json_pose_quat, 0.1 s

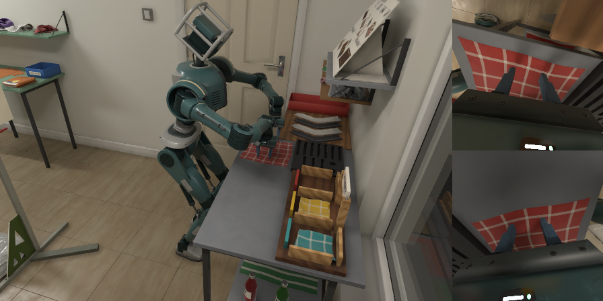R 380 -31 791, -1 16 -99, -100 0 1, 50. L 386 168 791, -1 -16 -99, 100 0 -1, 50. Base. Camera 573 -1355 1629, -24 82 -52, 95 30 2
{"right": {"position": [0.380, -0.031, 0.791], "rotation": [0.053, -0.704, 0.706, 0.058], "gripper": 0.050}, "left": {"position": [0.386, 0.168, 0.791], "rotation": [0.054, 0.704, 0.706, -0.059], "gripper": 0.050}, "base": [0.000, 0.000, 0.000]}

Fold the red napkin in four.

{"right": {"position": [0.381, -0.030, 0.788]}, "left": {"position": [0.386, 0.168, 0.788]}}
